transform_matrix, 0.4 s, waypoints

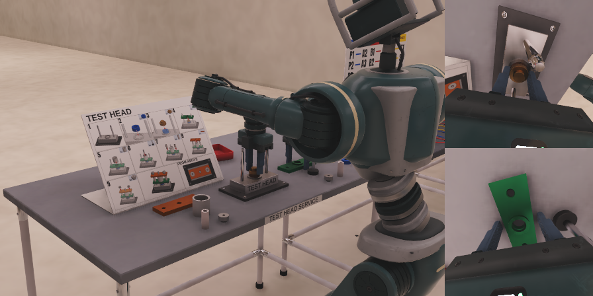R 501 -261 13, 0 0 -100, -100 0 0, 69. L 455 6 67, 0 0 -100, -100 0 0, 35. Base. Camera -645 1149 628, 71 -64 -30, -67 -74 0
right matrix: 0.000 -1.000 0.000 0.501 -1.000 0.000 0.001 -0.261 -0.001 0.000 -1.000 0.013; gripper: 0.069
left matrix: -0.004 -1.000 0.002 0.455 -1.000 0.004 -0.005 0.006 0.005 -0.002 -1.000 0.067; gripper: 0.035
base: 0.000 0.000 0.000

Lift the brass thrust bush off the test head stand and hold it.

right matrix: -0.002 -1.000 0.000 0.500 -1.000 0.002 0.001 -0.255 -0.001 0.000 -1.000 0.049; gripper: 0.048
left matrix: 0.007 -1.000 -0.001 0.455 -1.000 -0.007 0.001 0.006 -0.001 0.001 -1.000 0.102; gripper: 0.000
